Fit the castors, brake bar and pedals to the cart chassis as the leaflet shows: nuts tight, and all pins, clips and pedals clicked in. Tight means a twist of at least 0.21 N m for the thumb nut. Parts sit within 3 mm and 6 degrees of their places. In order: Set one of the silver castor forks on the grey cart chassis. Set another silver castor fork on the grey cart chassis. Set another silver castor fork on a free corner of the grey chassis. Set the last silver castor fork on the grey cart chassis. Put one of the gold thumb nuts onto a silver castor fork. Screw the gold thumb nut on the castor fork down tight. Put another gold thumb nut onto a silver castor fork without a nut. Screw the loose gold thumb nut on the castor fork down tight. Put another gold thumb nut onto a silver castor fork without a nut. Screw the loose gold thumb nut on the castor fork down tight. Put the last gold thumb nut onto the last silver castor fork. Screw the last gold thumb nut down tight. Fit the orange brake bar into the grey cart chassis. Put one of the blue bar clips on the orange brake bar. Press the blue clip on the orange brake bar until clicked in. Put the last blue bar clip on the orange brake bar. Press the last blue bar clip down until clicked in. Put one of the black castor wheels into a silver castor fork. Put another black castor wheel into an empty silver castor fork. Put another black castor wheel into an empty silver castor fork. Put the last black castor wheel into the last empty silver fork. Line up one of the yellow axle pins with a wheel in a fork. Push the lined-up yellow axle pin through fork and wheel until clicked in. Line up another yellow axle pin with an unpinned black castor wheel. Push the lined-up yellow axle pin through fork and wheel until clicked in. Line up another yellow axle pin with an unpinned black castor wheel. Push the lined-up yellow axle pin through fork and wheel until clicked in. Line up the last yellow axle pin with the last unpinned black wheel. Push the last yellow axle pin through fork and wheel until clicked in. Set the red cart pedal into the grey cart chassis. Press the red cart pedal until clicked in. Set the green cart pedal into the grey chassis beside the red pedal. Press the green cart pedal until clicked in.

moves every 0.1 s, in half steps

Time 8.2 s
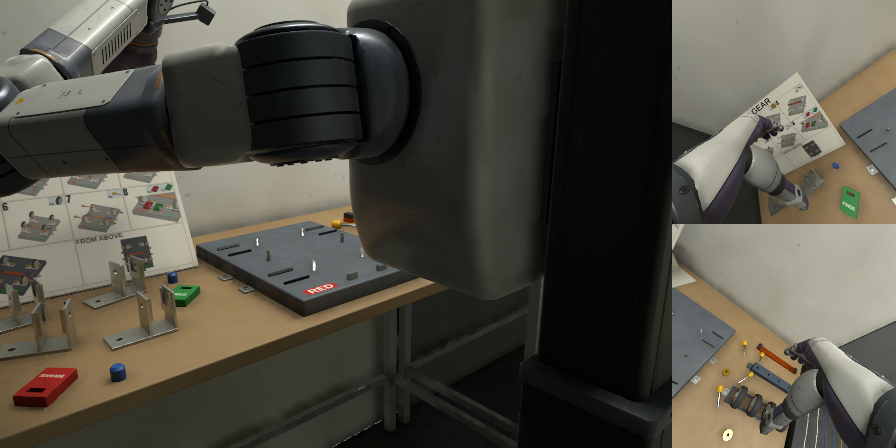C515 R555500535500600500438500579096t515488623i521606624m504606625r487607622l472604602e633502498 L425513470500600500562500421096t515512623i521394624m504394625r487393622l472396602e416510385

hold
B500495500
B500483500
B500466501
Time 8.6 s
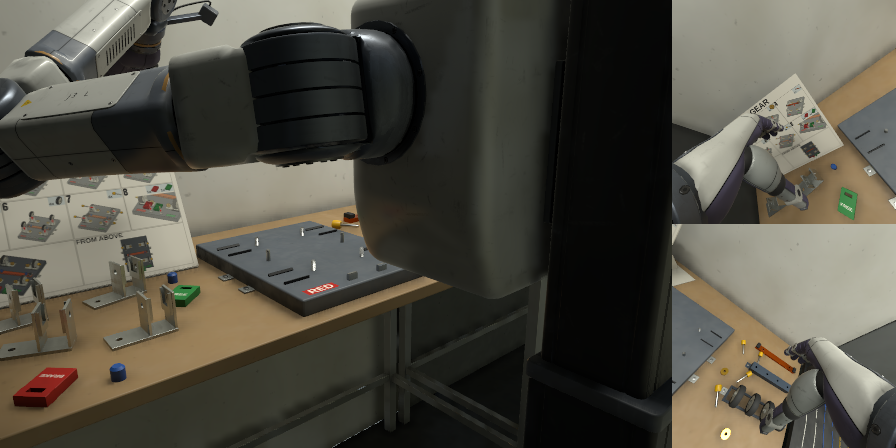C515 R557499536500600500438500579096t515488623i521606624m504606625r487607622l472604602e635502499 L427513472501600500562500421096t515512623i521394624m504394625r487393622l472396602e418510387

B500452501
B500444501
B500444500
B500452500
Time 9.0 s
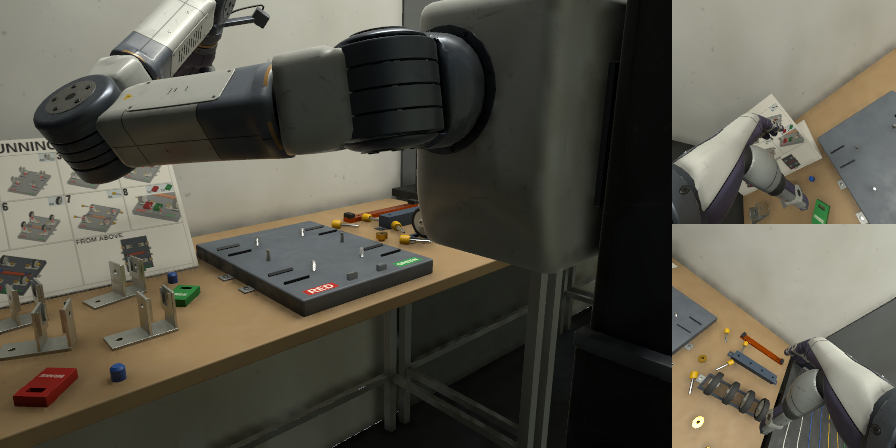C515 R576500552500600499438500578096t515488623i521606624m504606625r487607622l472604602e651502513 L446513487500600500562500421096t515512623i521394624m504394625r487393622l472396602e435510400

B500466500
B500483501
hold
hold
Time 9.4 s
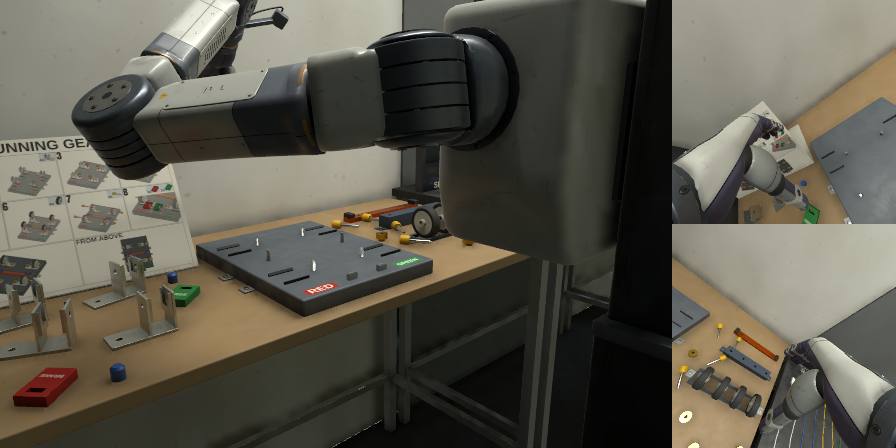C515 R581500555500600499438500578096t515488623i521606624m504606625r487607622l472604602e659502519 L451513490500600500562500422096t515512623i521394624m504394625r487393622l472396602e443510405

hold
hold
hold
hold
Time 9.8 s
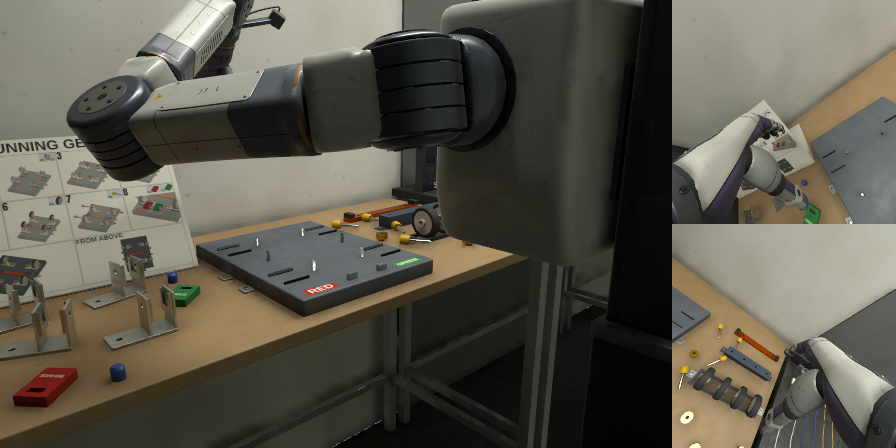C515 R580500555500600499438500578096t515488623i521606624m504606625r487607622l472604602e658502518 L451513490500600500562500422096t515512623i521394624m504394625r487393622l472396602e442510405

hold
hold
hold
hold
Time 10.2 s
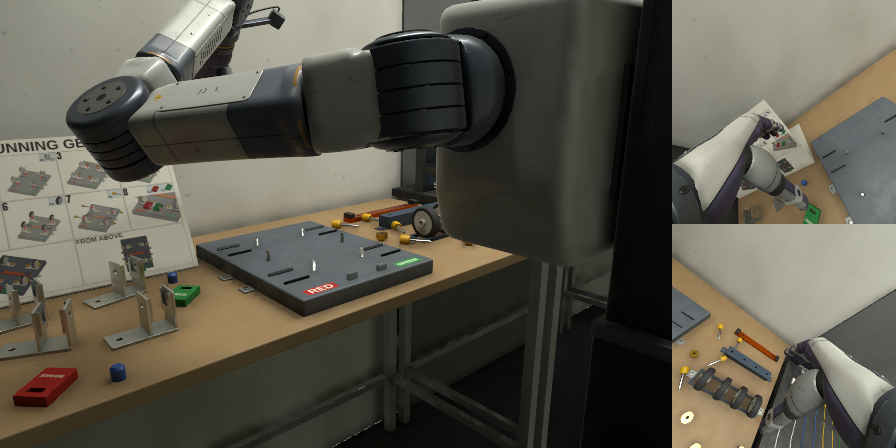C515 R580500555500600500438500578096t515488623i521606624m504606625r487607622l472604602e658502518 L450513490500600500562500422096t515512623i521394624m504394625r487393622l472396602e442510405

hold
hold
Li501500500r500513502l500503502
Li502500500m501500500r501546492l502524507
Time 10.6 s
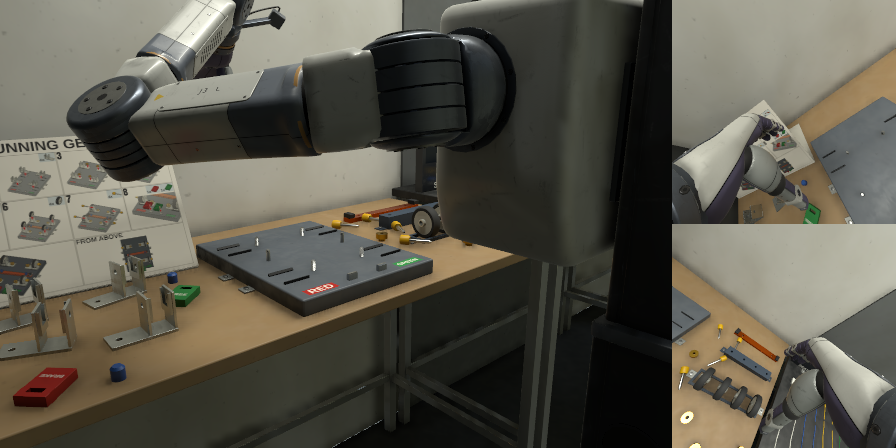C515 R580500555500600500438500578096t515488623i521606624m504606625r487607622l472604602e658502518 L450513490500600500562500422096t515512623i522395624m504394625r488401623l472398603e442510405

Lm502500500r502561468l506556494
Li502500500r502550450l507561465
Lr501521456l504539454
Lr501505475l502510464
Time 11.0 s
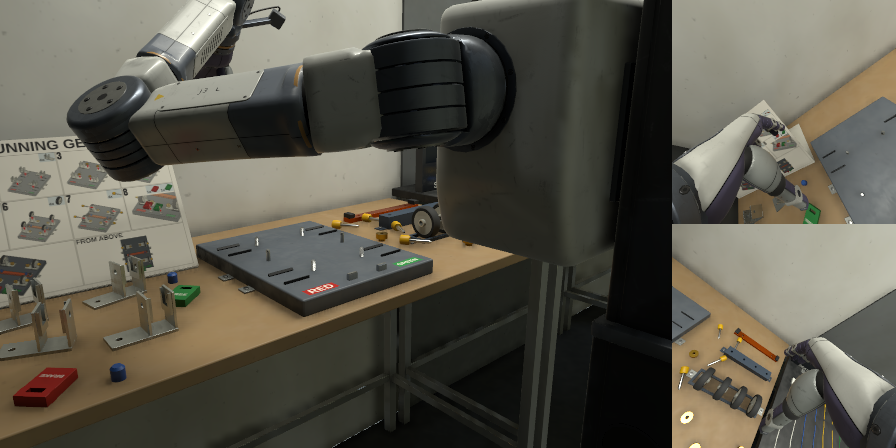C515 R580500555500600500438500578096t515488623i521606624m504606625r487607622l472604602e658502518 L450513490500600500562500422096t515512623i524395624m506394625r489460573l478463569e442510405

Ll500499488
Lt500498501i500503501m500502500r501500496l501499494
R498502495500494500500 L494502490500496500500t500488501i500515501m500512500
R496506486500488500500 L484506475500488500500
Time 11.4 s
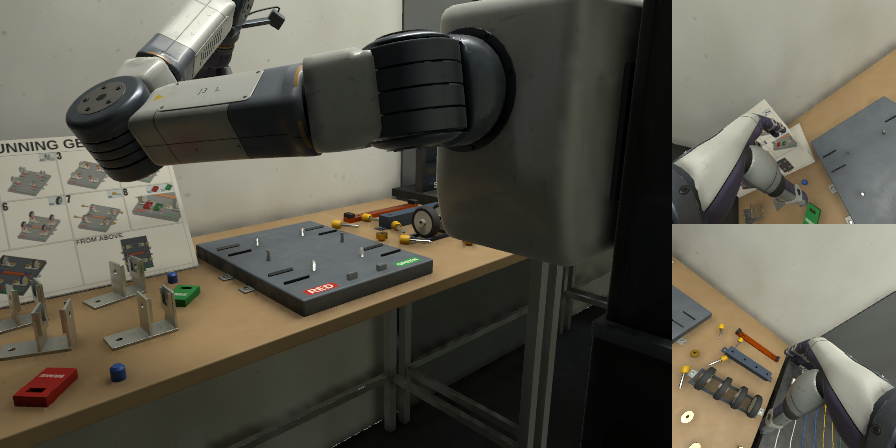C515 R580500555500600499436500577096t515488623i521606624m504606625r487607622l472604602e658502518 L450513489500600500563500423088t515505624i524405626m506401625r490460566l479461560e442510405

R493524471500474500500 L468520449500476500500t500487501i500511500m500512500e485498447
R490544459500460500500 L454538424500466500500t500488500i500510500m500512500e481502417
R488562446500448500500 L443554406500460500500t500489500i500504500m500512500e482508402
R486572441500444500500 L440564400500456500500t500496500i500504500m500505500
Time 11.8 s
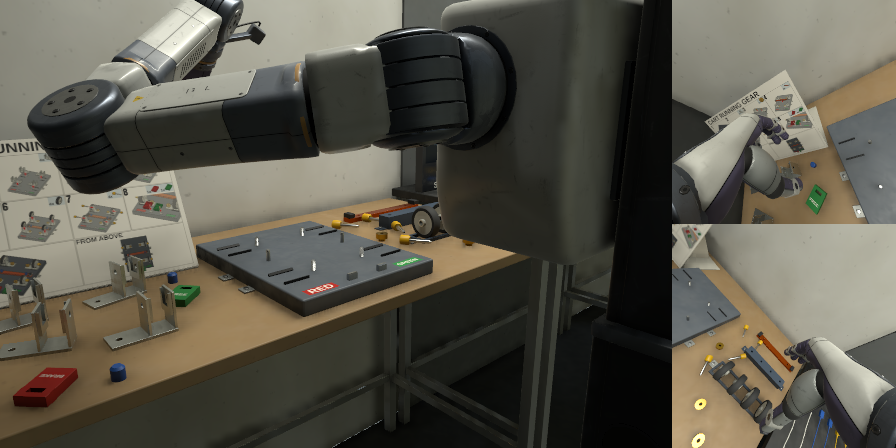C515 R578509546500600500417500556096t515488623i521606624m504606625r487607622l472604602e665502513 L440521474500600500579500439061t515491624i524415626m506416625r490460566l479461559e439511391

R484580440500442500500 L438566399500454500500t500499500i500499500
R484584441500440500500 L437568401498454499500t501484499i499508500m500507499r500500498l500499499
R485584442499442502500 L439568402498454499500t500499500i500501500m500501500r499500500l500499500
R485584442499442502500 L440568400500454500500t501478497i499512499m500512498r500500498l500500499
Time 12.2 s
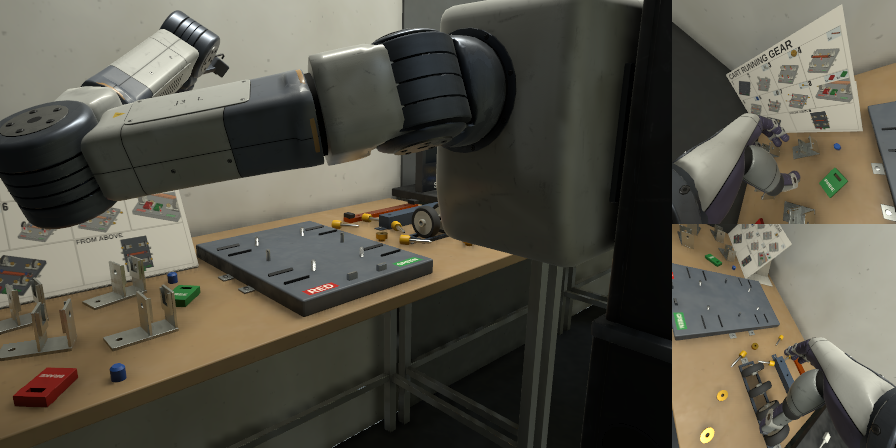C515 R575525535500600500402500520096t515488623i521606624m504606625r487607622l472604602e672502507 L428534455500600500594500467051t516484624i523419626m506419625r490460566l479460559e439516372

R485586442500444500500 L438570399500454500500t499506500i500499499m501498500r500500501l500500501
R486582445500446500500 L439568402500456500500i500498500
R489570456500456500500 L439570402498456499500e520488420
R494552469500468500500 L439572402497454501500
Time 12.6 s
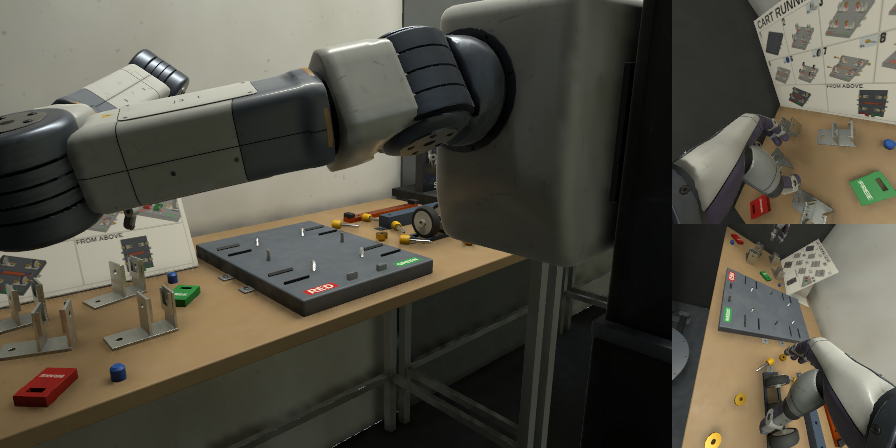C515 R573540525500600500401500487096t515488623i521606624m504606625r487607622l472604602e673502506 L416548435501600500600499497055t515488624i523418626m507418625r490460566l479461560e442516354

R495530484500484500500 L439572402499454502500
L441570406500458500500
R500502500 L451558422500466500500
R502500501500500500500 L466546444500474500500
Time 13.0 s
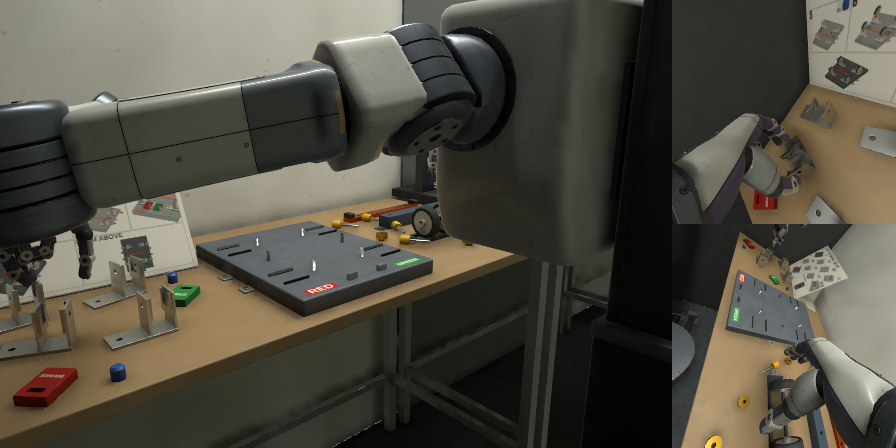C515 R572543523500600500402500482096t515488623i521606624m504606625r487607622l472604602e673502506 L406561418500600500597500523056t515488624i523418626m507418625r490460566l479461560e446513342

L482526470499484502500
L491514486
L496504495
hold
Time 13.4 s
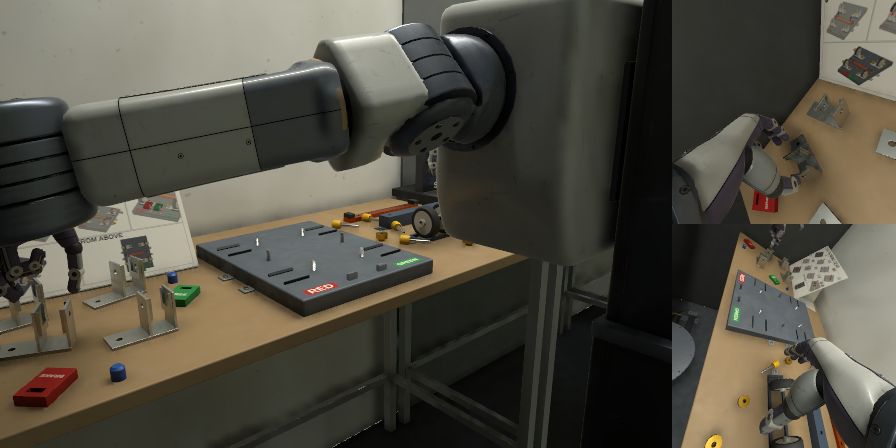C515 R572543524500600500402500482096t515488623i521606624m504606625r487607622l472604602e673502506 L404563415500600500596500528056t515488624i523418626m507418625r490460566l479461560e447513341

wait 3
Rr500497501
Ri501500500m501500500r500476499l501488505
Ri502500500m502500500r501442481l504457504
Rr502440455l507437481
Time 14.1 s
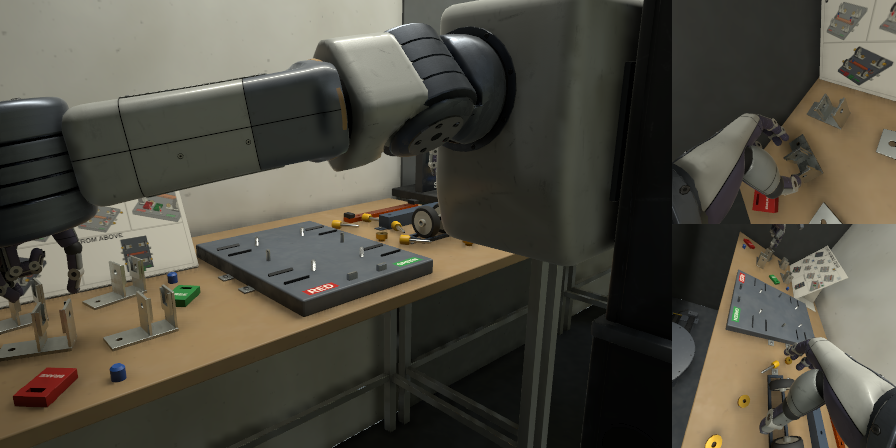C515 R572543523500600500402500482096t515488623i522605624m505606625r487578620l473588608e673502506 L404563415500600500596500528056t515488624i523418626m507418625r490460566l479461560e447513341

Ri502500500r503461449l506450456
Rr502489464l503477458
Rl500498475
Rl500500494
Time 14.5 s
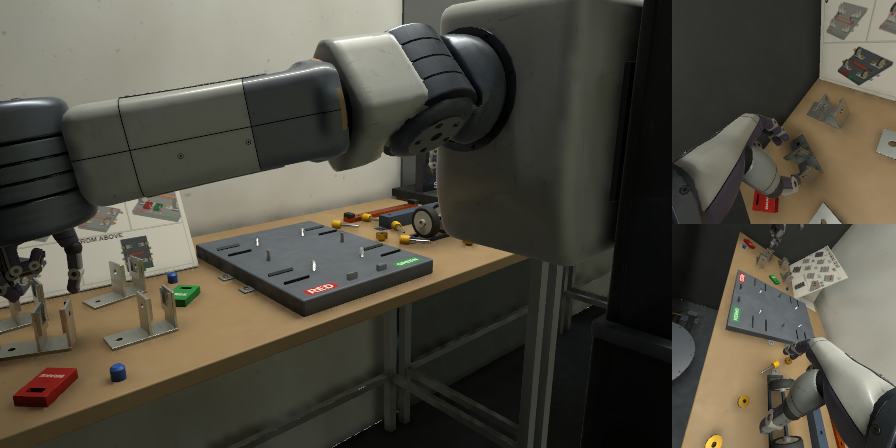C515 R572543523500600500402500482096t515488623i524605624m506606625r490540568l478538564e673502506 L404563415500600500596500528056t515488624i523418626m507418625r490460566l479461560e447513341

Rr500500498l501500498 L500504500
Rl501500498 L503514499
Rl500501497 L505526498501498498500
Rl500500498 L505536498
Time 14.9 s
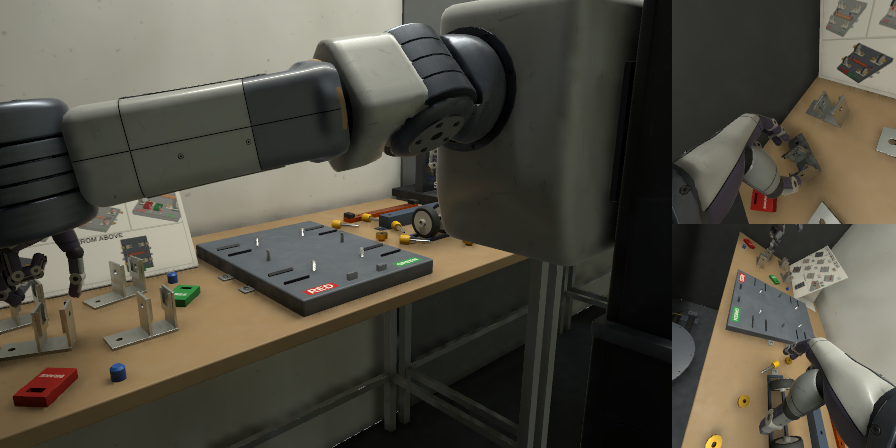C515 R572543523500600500402500482096t515488623i524605624m506606625r490540566l479539561e673502506 L404566415500600500596500528056t515488624i523418626m507418625r490460566l479461560e447513341

Rl500500499 L503536499
L503528499
L502516501
L500508500
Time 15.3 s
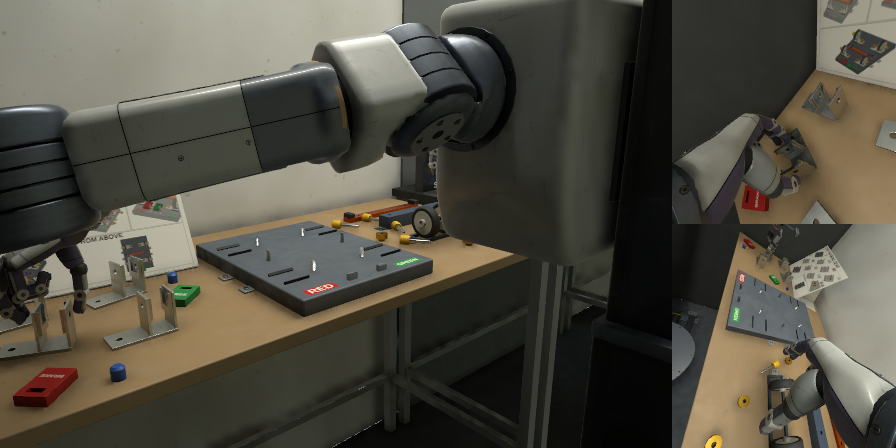C515 R572543523500600500402500482096t515488623i524605624m506606625r490540566l479539560e673502506 L405571415500600500596499529056t515488624i523418626m507418625r490460566l479461560e447515341

hold
hold
hold
Lt500494500i500505500m500505501
hold
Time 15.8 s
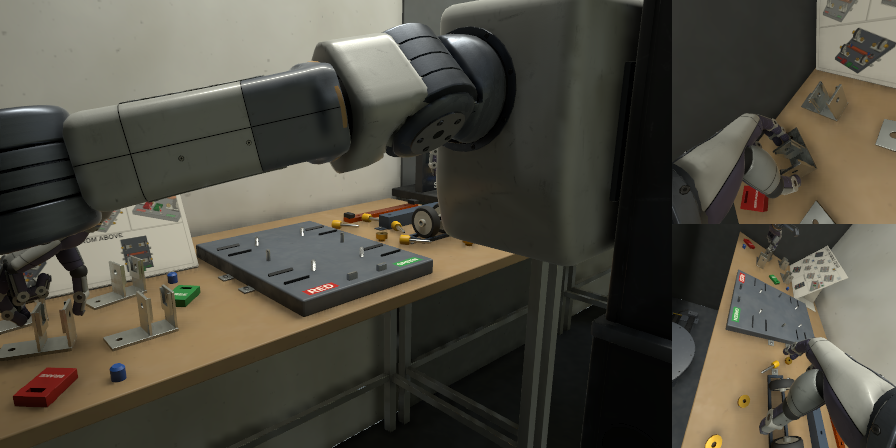C515 R572543523500600500402500482096t515488623i524605624m506606625r490540566l479539560e673502506 L405572415500600500596499529051t515486624i523420626m507420625r490460566l479461560e447515341

Li500505500m500505500
Lt500496500i500505500m500506500
Lt500496500i500505500m500506500
Li500506500m500505500
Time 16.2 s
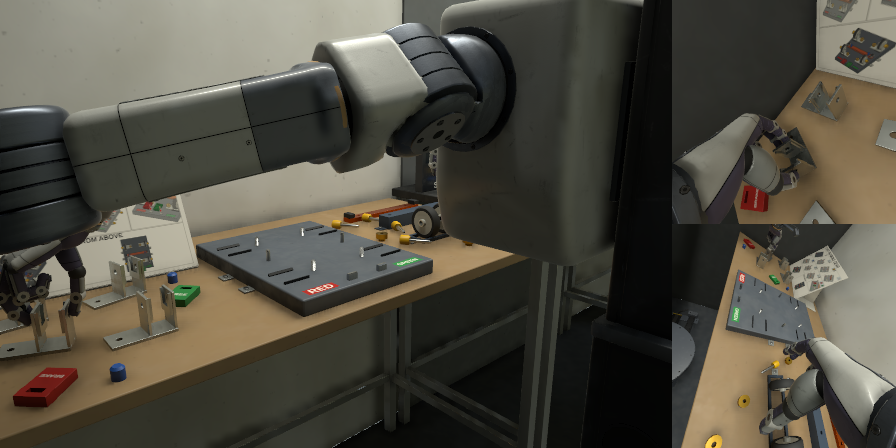C515 R572543523500600500402500482096t515488623i524605624m506606625r490540566l479539560e673502506 L405572415500600500596499529040t515481624i523426626m507426626r490460566l479461560e447515341

Lt500501500i500506500
Lt500498499i500502499
Lt501484497i500506498m499507497r500500498l500500498
Lt503472493i499510497m499512496r500500497
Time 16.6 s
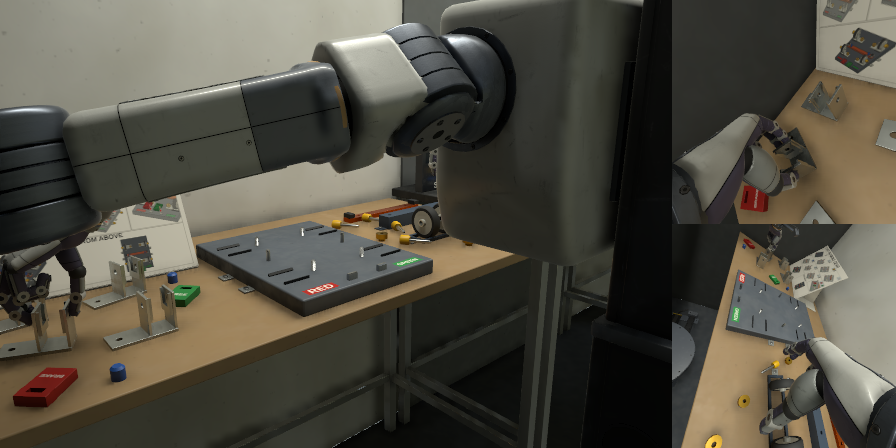C515 R572543523500600500402500482096t515488623i524605624m506606625r490540566l479539560e673502506 L405572415501600500596499529038t515481624i524428625m506428625r490460565l478461559e447515341

L502494501t503467491i498514497m499515495l501500497
L501474503500502500500t503469491i498515497r500500497
L506452510500510500500t503469491i499516496m500516495r500500497l501499498
L515428531500528500500r500500497l501500498
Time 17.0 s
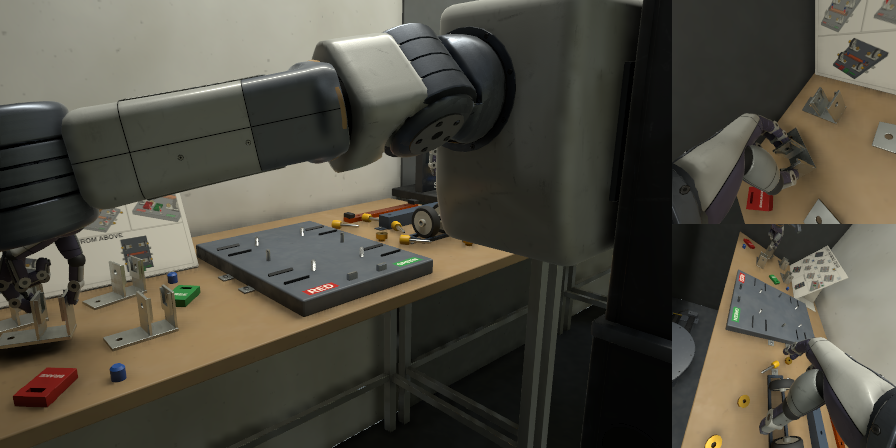C515 R572543523500600500402500482096t515488623i524605624m506606625r490540566l479539560e673502506 L405566416501600500597499524036t515479624i524428625m507428625r490460562l479460556e447514341

L529422552500550500500r500500497l500500498
R500500500 L538430570500566500500
L544450580500576500500t503469490r500499497l500500498
L546466583500578500500
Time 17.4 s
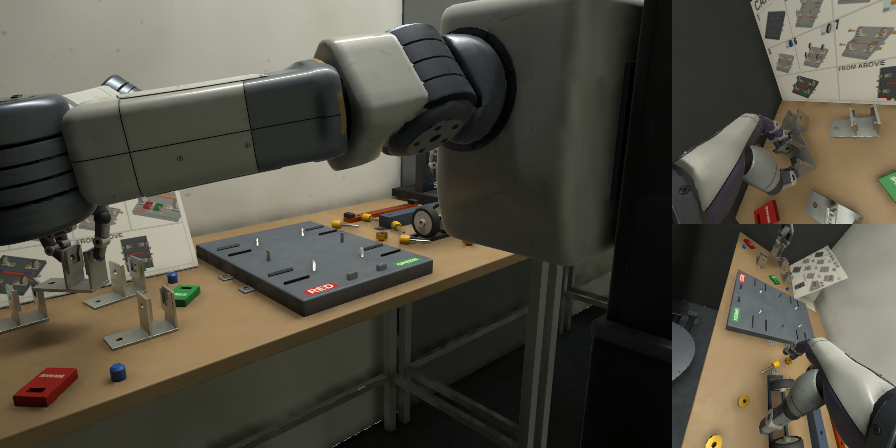C515 R572543523500600500402500482096t515488623i524605624m506606625r490540566l479539560e673502506 L413554430501600499598499480036t515480624i524429625m507428625r490459559l479460553e446512342

L545476585500580500500r500499498l500499498e492502516
L544484583500580500500e491504522
L545488585502580501500r499499499e489506530
L545492585503580499500e488518535
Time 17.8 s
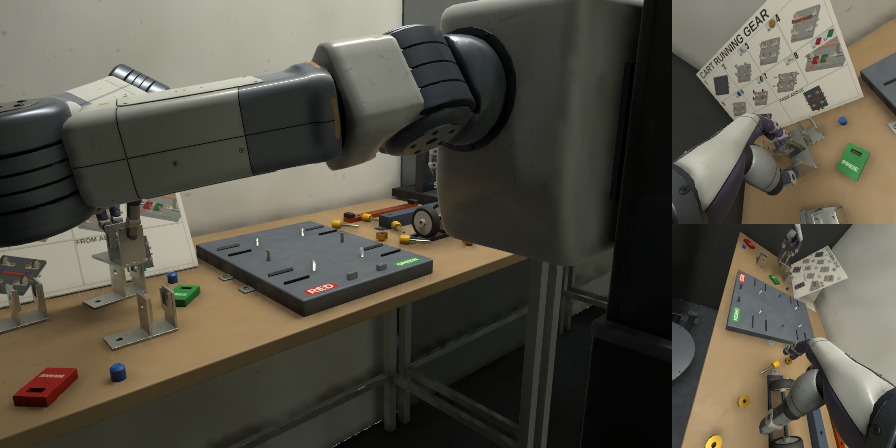C515 R572543523500600500402500482096t515488623i524605624m506606625r490540566l479539560e673503506 L422551446500600499574500433036t515479624i524429625m507428626r490459557l478459552e444513346

L545496585501582498500r499499499l500499499e486522547
L546498583501582498500e486524556
L546500583500582500500e486524565
L546502583502580501500e487526575
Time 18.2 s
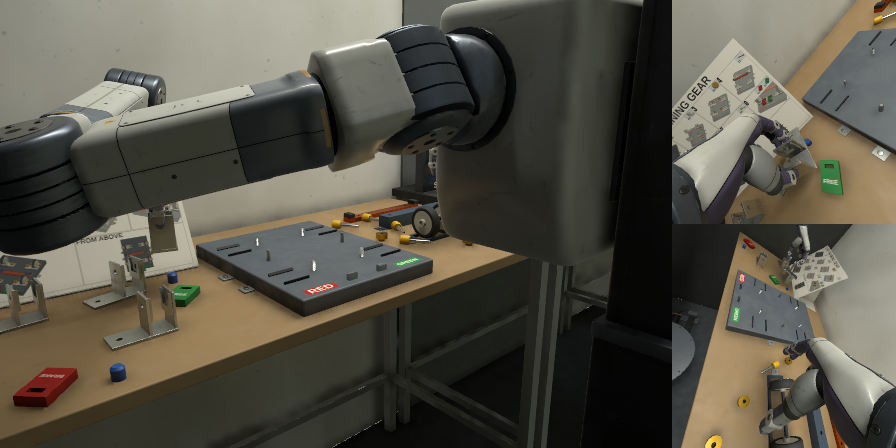C515 R572543523500600500402500482096t515488623i524605624m506606625r490540566l479539560e673502506 L431550463500600499528499404036t515479624i524429625m507428626r490458556l478458551e442518357

L545504585502580501500e489526585
L546508583500580500500
L545510585500580500500
L545510585500580500500
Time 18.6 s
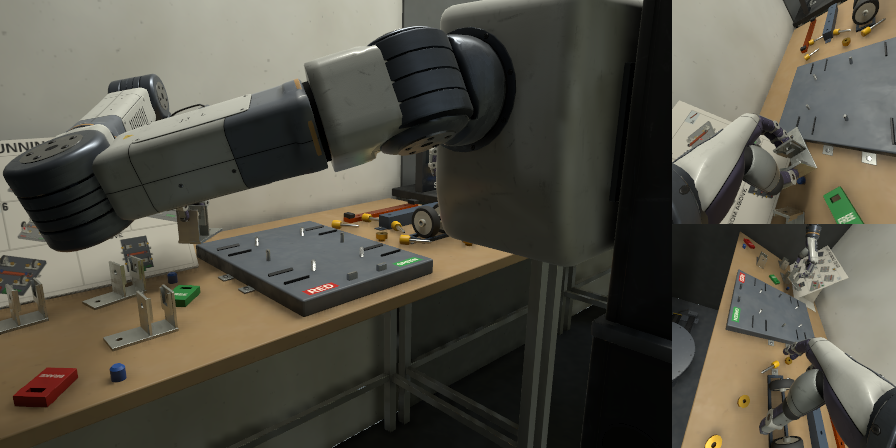C515 R572543523500600500402500482096t515488623i524605624m506606625r490540566l479539560e673503506 L440552479500600499475499403036t515479624i524429625m507428626r490458556l478458551e440523376

L546514583503580499500
L546516583503580499500
L543520577502574501500
L532520560502558501500
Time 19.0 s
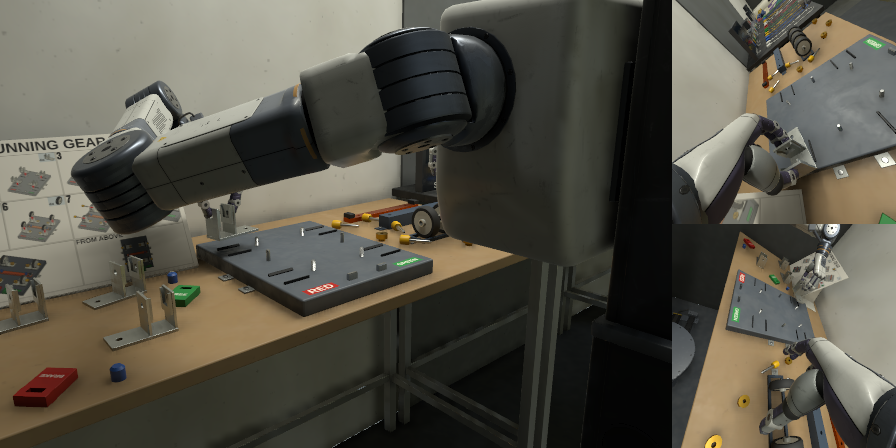C515 R572543524500600500402500482096t515488623i524605624m506606625r490540566l479539560e673503506 L449555495500600500430500428036t515479624i524429625m507428626r490458556l478458551e444525400

L519520537502538501500
L509512516500520500500
L503504506499508502500
hold
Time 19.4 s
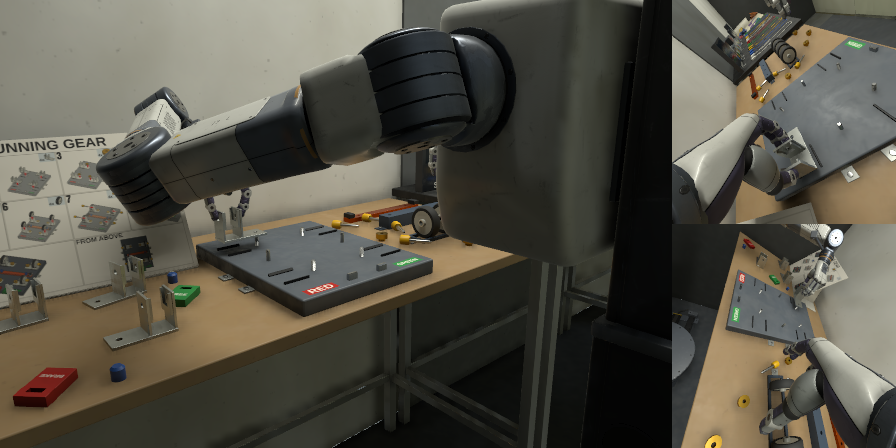C515 R572543523500600500402500482096t515488623i524605624m506606625r490540566l479539560e673503506 L450558498500600500422500438036t515479624i524429625m507428626r490458556l478458551e447525409

L502500501
hold
L500500500
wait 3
L502500501
L503500504501498498500
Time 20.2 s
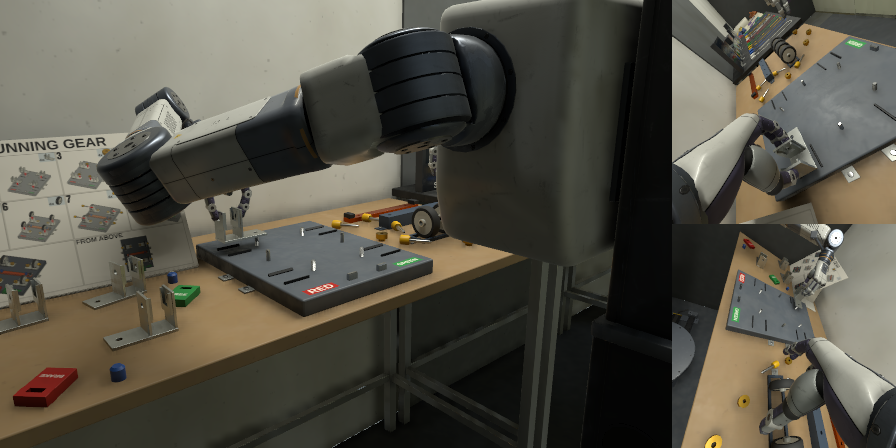C515 R572543523500600500402500482096t515488623i524605624m506606625r490540566l479539560e673503506 L450558499500600500422500438036t515479624i524429625m507428626r490458556l478458551e447525409

L503504504
L501508503
L500510500
L500512500
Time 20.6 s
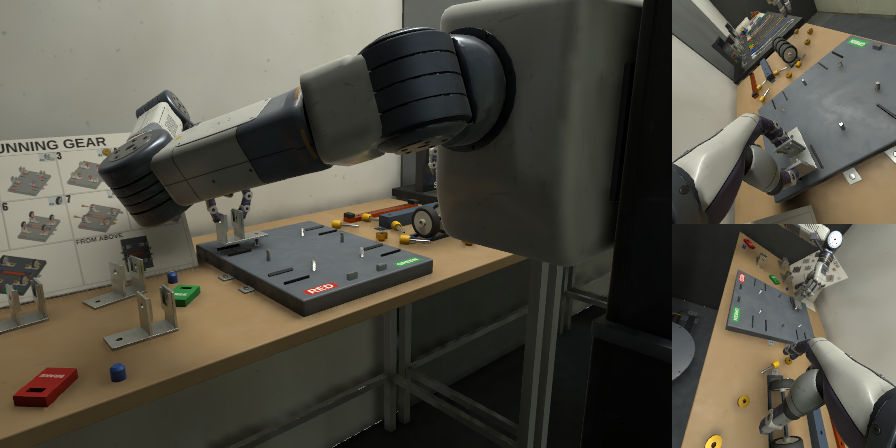C515 R572543523500600500402500482096t515488623i524605624m506606625r490540566l479539560e673503506 L451559499500600500422500437036t515479624i524429625m507428626r490458556l478458551e447526409

L501512498
L501512498t504469490i497516496r500499499
L500510500
L500510500
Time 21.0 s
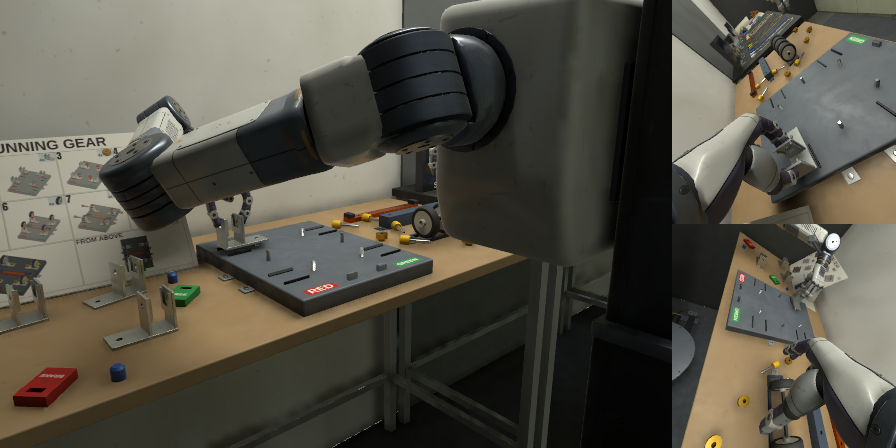C515 R572543523500600500402500482096t515488623i524605624m506606625r490540566l479539560e673503506 L451561499500600500422500437036t516479624i523428625m507428626r490457556l478458551e447527409

L500512500
L500512500
L500510500
L500510500
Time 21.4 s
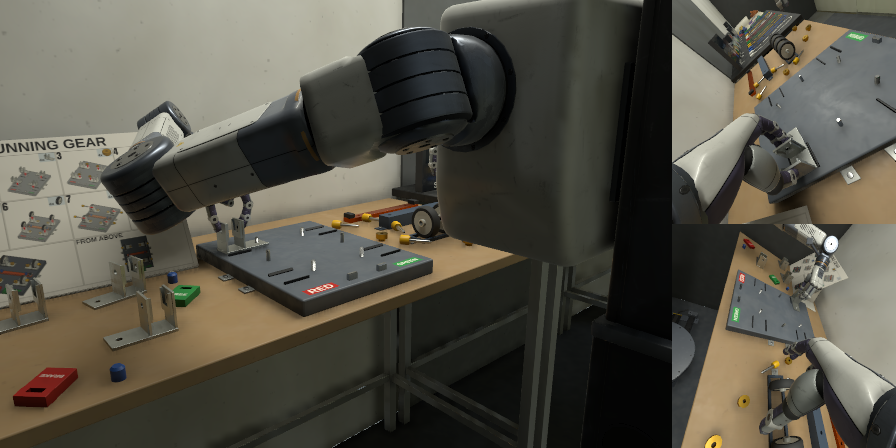C515 R572543523500600500402500482096t515488623i524605624m506606625r490540566l479539560e673503506 L451564499500600500422500437036t516479624i523428625m507428626r490457556l478458551e448528409

L500508500
L500506500
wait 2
L499500502
hold
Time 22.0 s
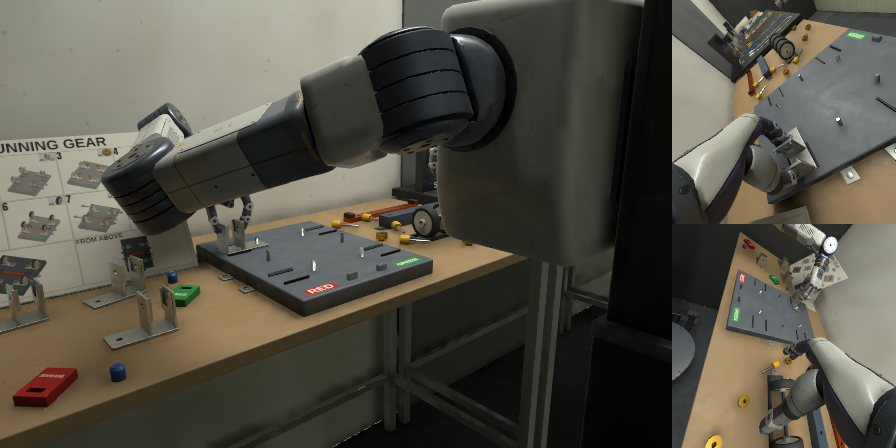C515 R572543523500600500402500482096t515488623i524605624m506606625r490540566l479539560e673503506 L451564499500600500422500437036t516479624i523428625m507428626r490457556l478458551e448528409

hold
hold
L500500500
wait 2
Lt502469490i499516496
Lt501474492i499514496m499514495
L498502499t500489498i499506499m499506498
